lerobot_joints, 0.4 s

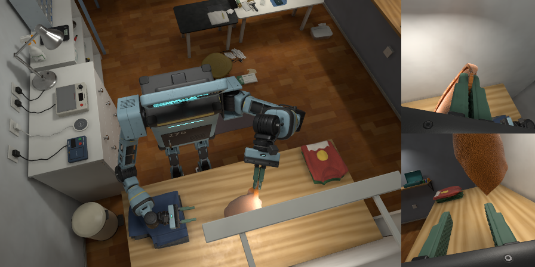R joints 33 23 -26 86 116 -63 -80, 470 -59 1015, 9 100 2, 100 -9 1, 46. L joints 125 38 -61 91 79 -83 33, 514 168 1515, 81 -34 -47, -39 -92 -1, 3. Torso joints 515. Base. Camera 704 -69 2414, -43 10 -90, 23 97 -1
{"right_j1.pos": 32.7, "right_j2.pos": 22.7, "right_j3.pos": -25.7, "right_j4.pos": 86.4, "right_j5.pos": 116.2, "right_j6.pos": -62.8, "right_j7.pos": -79.7, "right_grip.pos": 42, "left_j1.pos": 124.9, "left_j2.pos": 37.9, "left_j3.pos": -60.8, "left_j4.pos": 90.9, "left_j5.pos": 78.7, "left_j6.pos": -83.0, "left_j7.pos": 33.2, "left_grip.pos": 3, "t1.pos": 515.3, "forward.pos": 0.0, "left.pos": 0.0, "turn_left.pos": 0.0}

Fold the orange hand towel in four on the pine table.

{"right_j1.pos": 31.6, "right_j2.pos": 22.4, "right_j3.pos": -25.3, "right_j4.pos": 87.7, "right_j5.pos": 116.0, "right_j6.pos": -61.4, "right_j7.pos": -79.5, "right_grip.pos": 39, "left_j1.pos": 128.0, "left_j2.pos": 35.1, "left_j3.pos": -64.8, "left_j4.pos": 92.1, "left_j5.pos": 71.1, "left_j6.pos": -88.9, "left_j7.pos": 44.7, "left_grip.pos": 0, "t1.pos": 515.3, "forward.pos": 0.1, "left.pos": -0.1, "turn_left.pos": 0.0}
